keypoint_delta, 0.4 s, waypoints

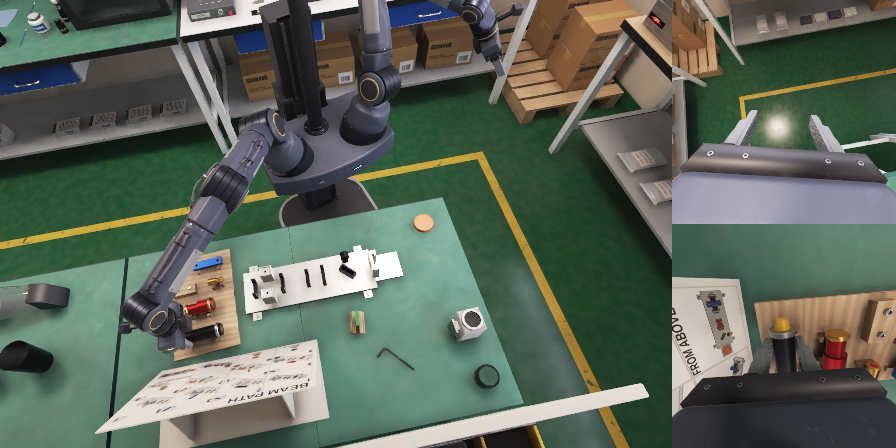R -456 993 237, 0 100 0, -24 0 97, 33. L 453 794 1006, 54 84 3, -7 8 -99, 74. Base. Camera 1049, -5 87 49, 100 6 0

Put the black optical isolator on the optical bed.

R522459517493499533509499470 L500500501 B500500500
